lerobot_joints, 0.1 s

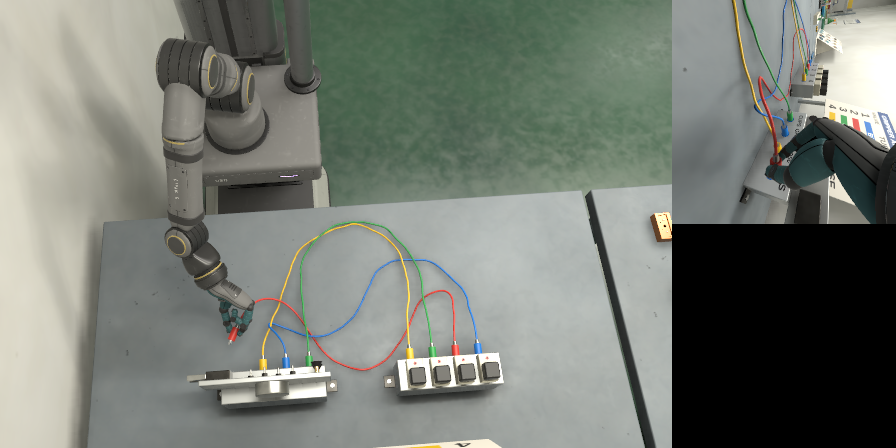R joints 11 21 -1 122 -74 -37 -13, 541 -5 75, 68 -19 -71, 30 95 3, 3, tips 16 27 105, 13 49 105, 5 37 53. Torso joints 541. Base. Camera 814 174 1282, -37 3 -93, 7 100 0
{"j1.pos": 11.4, "j2.pos": 21.2, "j3.pos": -1.2, "j4.pos": 122.1, "j5.pos": -73.8, "j6.pos": -36.6, "j7.pos": -13.4, "grip.pos": 4, "thumb_x.pos": 15.7, "thumb_y.pos": 27.5, "thumb_z.pos": 104.5, "index_x.pos": 13.2, "index_y.pos": 48.7, "index_z.pos": 105.4, "middle_x.pos": 5.3, "middle_y.pos": 37.4, "middle_z.pos": 52.8, "t1.pos": 540.8, "forward.pos": 0.0, "left.pos": 0.0, "turn_left.pos": 0.0}

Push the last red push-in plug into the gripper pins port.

{"j1.pos": 12.9, "j2.pos": 29.6, "j3.pos": -2.4, "j4.pos": 108.9, "j5.pos": -96.1, "j6.pos": -45.4, "j7.pos": -1.4, "grip.pos": 0, "thumb_x.pos": 18.8, "thumb_y.pos": 47.8, "thumb_z.pos": 96.5, "index_x.pos": 17.1, "index_y.pos": 28.9, "index_z.pos": 96.5, "middle_x.pos": 5.3, "middle_y.pos": 37.5, "middle_z.pos": 52.8, "t1.pos": 540.8, "forward.pos": 0.1, "left.pos": -0.2, "turn_left.pos": 0.0}
